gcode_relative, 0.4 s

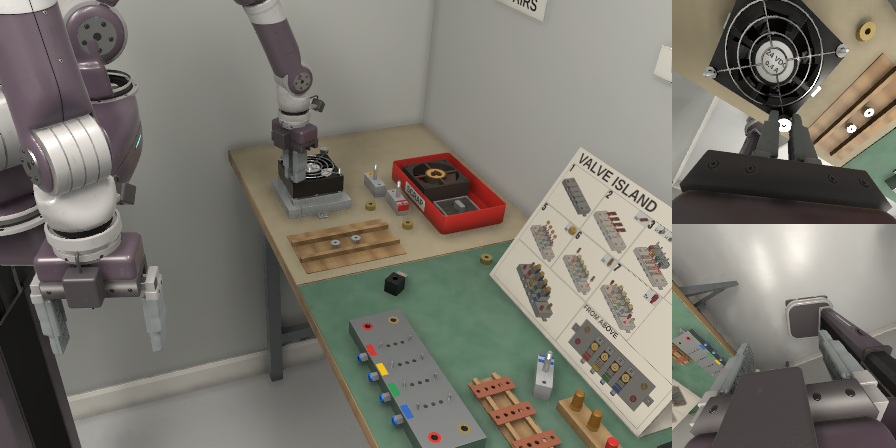R 218 -344 299, 0 0 -100, -100 -6 0, 94. L 383 391 101, 0 0 -100, 72 -70 0, 18. Base. Camera 452 -876 799, 2 84 -55, 100 0 2

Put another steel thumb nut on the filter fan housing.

T2 G91 G1 X0.0 Y0.0 Z0.0 A0.0 B0.0 C37.6 S32.5
